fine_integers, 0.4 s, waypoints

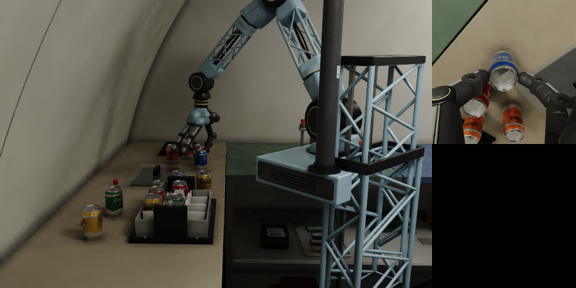R 657 61 942, 0 2 -100, -4 100 2, 43, tips 0 -35 176, 30 121 160, 0 31 178, -30 121 160. Base. Camera -753 1198 1362, 74 -64 -22, -65 -76 0
65742,6135,94232,706,-31367,-376,4277,0,-3476,17594,3034,12082,16014,0,3132,17808,-3034,12138,15994,0,0,0

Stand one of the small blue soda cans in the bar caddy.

65751,6143,95379,705,-31364,-386,2733,0,-2376,17294,3034,10765,16905,0,1532,17308,-3034,10889,16948,7,2,-1
